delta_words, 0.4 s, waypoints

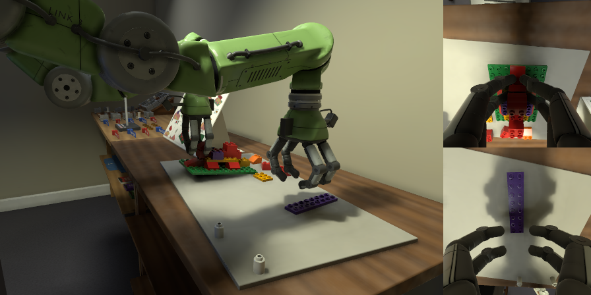R 154 203 551, 0 100 0, 54 0 -84, 36, tips 18 -26 131, 18 26 130, -18 26 131, -18 -26 131. L -67 187 776, 0 100 0, -41 0 91, 4, tips 18 11 146, 18 -9 146, -18 -22 147, -18 23 147. Base. Camera 1018, 0 23 97, 100 0 0

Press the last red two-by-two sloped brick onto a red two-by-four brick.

R left 1 down 1t500500500i500501500m500500500r500500500 L up 1 near 1 tipaway 0 open 32t500515501i500484501m500496500r500503500 B499499500
